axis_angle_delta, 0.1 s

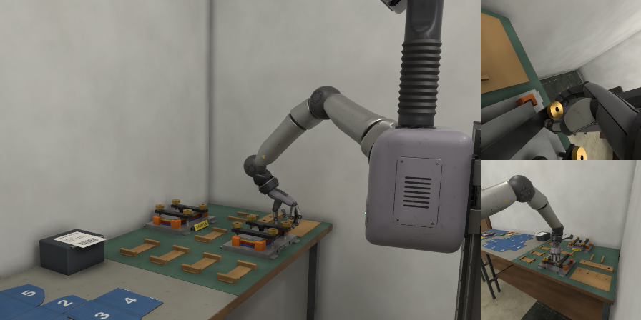R 373 -424 918, 0 0 -100, -99 -13 0, 36, tips 12 15 105, 20 63 105, 5 63 105, -8 34 55. Base. Camera 106 853 1307, 31 -94 -15, -95 -31 2

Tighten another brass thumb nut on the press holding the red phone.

position: 0.0 0.0 0.2; rotation: 0.04 0.93 -0.37 0.1; gripper: 3.6; thumb: 0.0 0.0 0.0; index: 0.0 0.0 0.0; middle: 0.0 0.0 0.0; ring: 0.0 0.0 0.1
